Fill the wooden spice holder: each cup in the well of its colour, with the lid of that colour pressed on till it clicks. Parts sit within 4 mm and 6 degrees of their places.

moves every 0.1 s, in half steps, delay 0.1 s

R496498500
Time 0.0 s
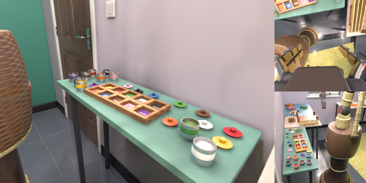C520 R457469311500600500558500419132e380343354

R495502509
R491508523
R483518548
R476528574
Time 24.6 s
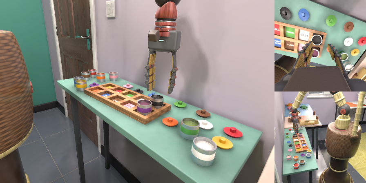C520 R524540376501600502588500453057e457389367

R527496402498500500500
R525496402
R527496402496500500500
R527498402
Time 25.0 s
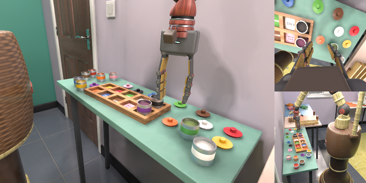C520 R531540355500600502588501453057e460392355

R529498405
R529500405498500500500
R524506408
R521512420
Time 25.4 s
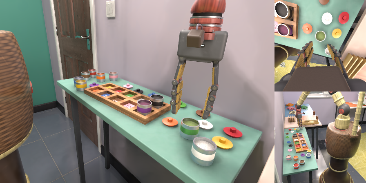C520 R537540334500600501588501453057e463396344

R514516445
R507518471
R501510490
hold
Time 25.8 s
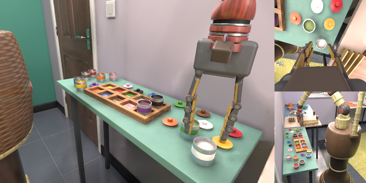C520 R541545321500600501588501453057e466402337

R496496502498500500500
hold
hold
R498516498
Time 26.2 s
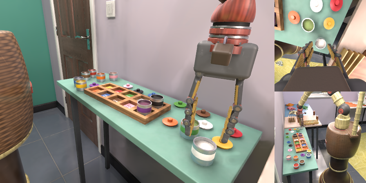C520 R541545321500600500588500453057e466403337

R498532498500500500488
R496538500
R500526500
R498512500
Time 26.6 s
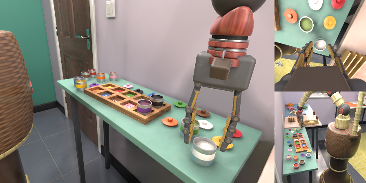C520 R541551321499600500588500453057e468407337

hold
R496496502
hold
R498496500500500500496
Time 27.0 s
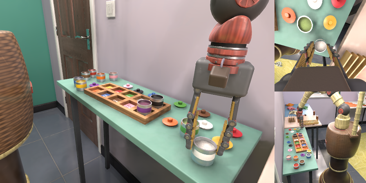C520 R541553321500600500588500453048e469408337

R498496500
hold
hold
hold
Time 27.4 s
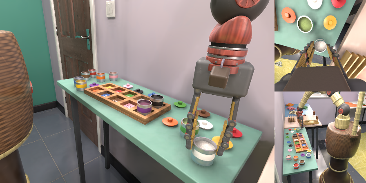C520 R541553321499600500588500453048e469408336

hold
R496496502
hold
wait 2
R496478502
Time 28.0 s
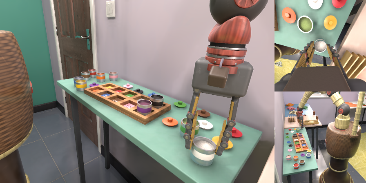C520 R541553321500600500588500453048e469408337

R493460507
R487436527500498498500
R474426549500494500500
R466430573500492500500
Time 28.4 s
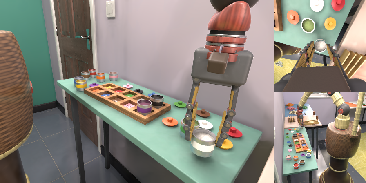C520 R540546323500600500588500453048e466402338

R458448590500490502500
R455468600500486502500
R452480601502484502500
R450488603502484500500
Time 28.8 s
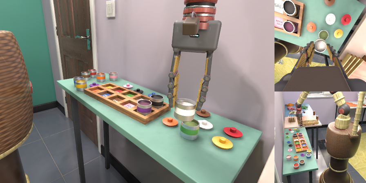C520 R532535341500600499592499460048e459390349

R452492603502484500500
R450496603502482500500
R452496603502482500500
R452496603502484500500
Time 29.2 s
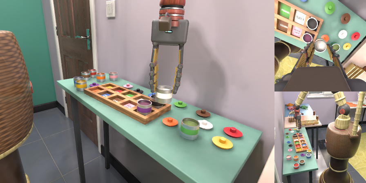C520 R522534363500600500596499472048e454385360

R452498603500486502500
R453502599500488502500
R458506590502490500500
R469512565502492500500
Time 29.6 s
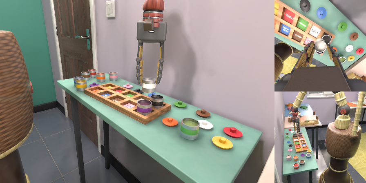C520 R513535385500600499598500482048e449382373

R480514538
R490508517
R496500504502500500500
hold
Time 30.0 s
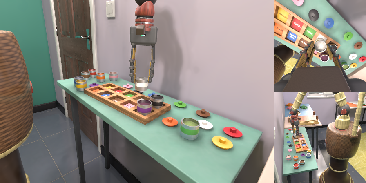C520 R508538395500600499599500486048e448383378

hold
hold
hold
R500498500
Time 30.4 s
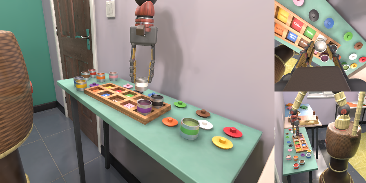C520 R508538395500600500599500486048e448383378

R500498500
hold
hold
R498508500
R500522502
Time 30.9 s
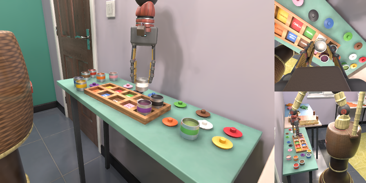C520 R508538395500600500599500486048e448384378

R502538502
R504542502
R500538500
R498528500
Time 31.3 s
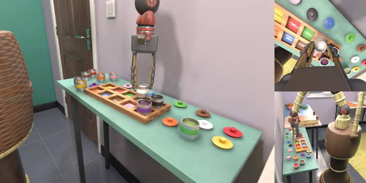C520 R509546396499600500599501486048e452389379

R496518498
R496512500
hold
R498500500
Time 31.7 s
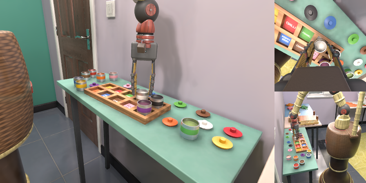C520 R509551395500600500599500486048e455393380

hold
hold
R498498500500500500510
R498498500500500500509
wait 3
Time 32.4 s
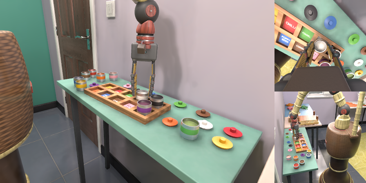C520 R509551395500600500599500486049e455393380

hold
R498486500
R496470500
R495456506
